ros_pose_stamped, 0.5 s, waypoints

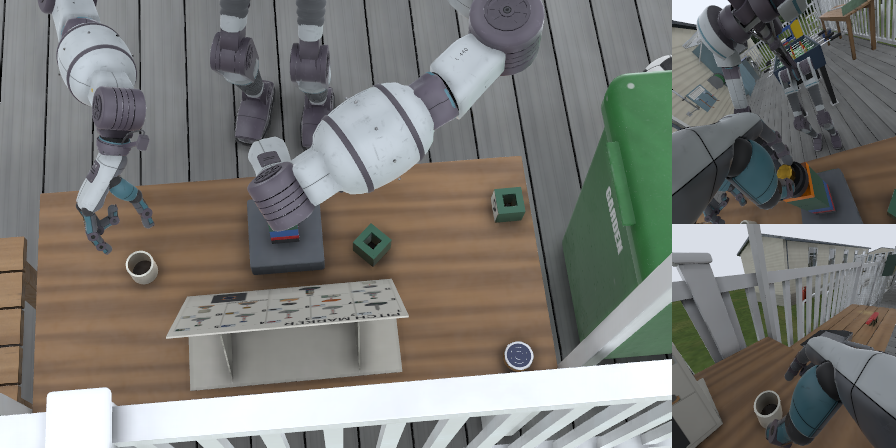R 721 -159 106, 43 41 -81, 68 -73 0, 48, tips 22 11 154, 21 105 154, 9 54 93. L 654 147 287, 0 -1 -100, 88 48 0, 19, tips 21 -38 153, 34 -77 154, 9 -77 154. Camera 1290 355 1804, -35 -6 -93, -14 99 -1
right_pose: {position: {x: 0.7214, y: -0.1593, z: 0.1063}, orientation: {x: -0.884, y: -0.349, z: -0.289, w: 0.116}}
right_gripper: {position: 0.0483}
right_thumb: {thumb_x: 0.0218, thumb_y: 0.0110, thumb_z: 0.1535}
right_index: {index_x: 0.0214, index_y: 0.1049, index_z: 0.1544}
right_middle: {middle_x: 0.0088, middle_y: 0.0544, middle_z: 0.0928}
left_pose: {position: {x: 0.6535, y: 0.1475, z: 0.2871}, orientation: {x: 0.509, y: 0.861, z: -0.004, w: 0.004}}
left_gripper: {position: 0.0192}
left_thumb: {thumb_x: 0.0211, thumb_y: -0.0378, thumb_z: 0.1527}
left_index: {index_x: 0.0339, index_y: -0.0774, index_z: 0.1543}
left_middle: {middle_x: 0.0086, middle_y: -0.0773, middle_z: 0.1541}

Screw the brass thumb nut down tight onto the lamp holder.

right_pose: {position: {x: 0.7213, y: -0.1597, z: 0.1074}, orientation: {x: -0.884, y: -0.349, z: -0.289, w: 0.117}}
right_thumb: {thumb_x: 0.0218, thumb_y: 0.0108, thumb_z: 0.1530}
right_index: {index_x: 0.0213, index_y: 0.1045, index_z: 0.1544}
right_middle: {middle_x: 0.0088, middle_y: 0.0545, middle_z: 0.0932}
left_pose: {position: {x: 0.6526, y: 0.1461, z: 0.2877}, orientation: {x: 0.809, y: 0.588, z: 0.000, w: -0.004}}
left_gripper: {position: 0.0181}
left_thumb: {thumb_x: 0.0206, thumb_y: -0.0377, thumb_z: 0.1529}
left_index: {index_x: 0.0339, index_y: -0.0781, index_z: 0.1541}
left_middle: {middle_x: 0.0083, middle_y: -0.0776, middle_z: 0.1540}
